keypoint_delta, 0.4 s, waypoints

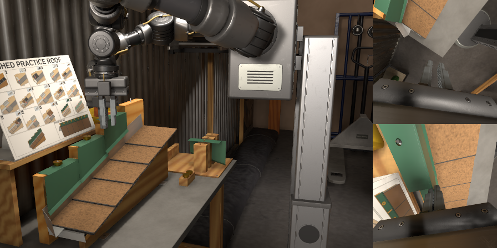R -311 341 1392, 1 100 0, 94 -1 -33, 1. L -214 238 1023, 0 100 0, 100 0 1, 14. Base. Camera 652, 0 24 97, 100 1 0

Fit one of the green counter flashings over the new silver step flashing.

R500514500504499500496499503 L500500500 B500500500
